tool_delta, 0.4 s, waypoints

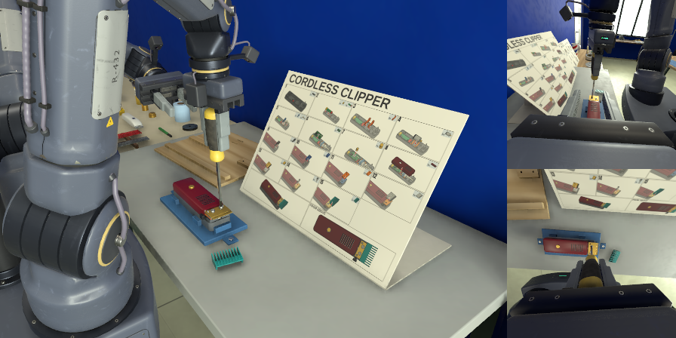R -76 276 684, 1 100 0, 70 0 -72, 29. L -160 254 823, 55 26 -79, -82 0 -57, 42. Base. Camera 469, -1 44 90, 100 3 0

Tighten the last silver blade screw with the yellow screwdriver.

R501501503500499580483 L500500500 B500500500
